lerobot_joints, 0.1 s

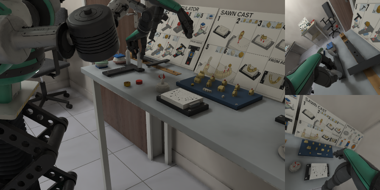R joints 100 20 -69 95 -124 98 -114, 551 7 240, 0 0 -100, 100 0 0, 96, tips 15 -12 123, 21 106 124, 4 106 125, -13 107 122, -28 104 102. L joints -48 132 40 94 100 -100 161, 469 376 76, 0 -2 -100, 61 -79 2, 14, tips 15 -30 124, 24 -58 126, 6 -60 126, -10 -43 56, -22 -42 51. Torso joints 209. Base. Camera 400 -904 428, 5 92 -39, 100 -8 -5
{"right_j1.pos": 99.8, "right_j2.pos": 20.3, "right_j3.pos": -68.9, "right_j4.pos": 95.4, "right_j5.pos": -123.8, "right_j6.pos": 98.5, "right_j7.pos": -114.0, "right_grip.pos": 100, "right_thumb_x.pos": 15.0, "right_thumb_y.pos": -12.0, "right_thumb_z.pos": 123.1, "right_index_x.pos": 21.1, "right_index_y.pos": 105.6, "right_index_z.pos": 124.2, "right_middle_x.pos": 4.0, "right_middle_y.pos": 106.3, "right_middle_z.pos": 125.3, "right_ring_x.pos": -12.5, "right_ring_y.pos": 106.7, "right_ring_z.pos": 121.6, "right_little_x.pos": -28.1, "right_little_y.pos": 104.4, "right_little_z.pos": 102.2, "left_j1.pos": -47.8, "left_j2.pos": 132.4, "left_j3.pos": 39.8, "left_j4.pos": 93.9, "left_j5.pos": 99.8, "left_j6.pos": -99.6, "left_j7.pos": 160.9, "left_grip.pos": 14, "left_thumb_x.pos": 15.1, "left_thumb_y.pos": -30.2, "left_thumb_z.pos": 124.5, "left_index_x.pos": 24.3, "left_index_y.pos": -58.3, "left_index_z.pos": 125.7, "left_middle_x.pos": 6.3, "left_middle_y.pos": -59.7, "left_middle_z.pos": 125.5, "left_ring_x.pos": -10.5, "left_ring_y.pos": -43.4, "left_ring_z.pos": 55.6, "left_little_x.pos": -21.9, "left_little_y.pos": -41.5, "left_little_z.pos": 51.2, "t1.pos": 209.5, "forward.pos": 0.0, "left.pos": 0.0, "turn_left.pos": 0.0}

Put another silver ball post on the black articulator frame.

{"right_j1.pos": 99.8, "right_j2.pos": 20.3, "right_j3.pos": -68.9, "right_j4.pos": 95.4, "right_j5.pos": -123.8, "right_j6.pos": 98.5, "right_j7.pos": -114.0, "right_grip.pos": 100, "right_thumb_x.pos": 14.9, "right_thumb_y.pos": -12.0, "right_thumb_z.pos": 123.1, "right_index_x.pos": 21.1, "right_index_y.pos": 105.6, "right_index_z.pos": 124.3, "right_middle_x.pos": 3.9, "right_middle_y.pos": 106.3, "right_middle_z.pos": 125.3, "right_ring_x.pos": -12.6, "right_ring_y.pos": 106.7, "right_ring_z.pos": 121.6, "right_little_x.pos": -28.2, "right_little_y.pos": 104.3, "right_little_z.pos": 102.2, "left_j1.pos": -48.1, "left_j2.pos": 132.5, "left_j3.pos": 39.7, "left_j4.pos": 93.9, "left_j5.pos": 99.7, "left_j6.pos": -99.2, "left_j7.pos": 161.0, "left_grip.pos": 0, "left_thumb_x.pos": 17.5, "left_thumb_y.pos": -47.2, "left_thumb_z.pos": 119.3, "left_index_x.pos": 21.9, "left_index_y.pos": -49.4, "left_index_z.pos": 122.6, "left_middle_x.pos": 5.9, "left_middle_y.pos": -51.7, "left_middle_z.pos": 122.2, "left_ring_x.pos": -10.3, "left_ring_y.pos": -42.9, "left_ring_z.pos": 55.7, "left_little_x.pos": -21.5, "left_little_y.pos": -41.5, "left_little_z.pos": 51.2, "t1.pos": 209.5, "forward.pos": 0.0, "left.pos": 0.0, "turn_left.pos": 0.0}
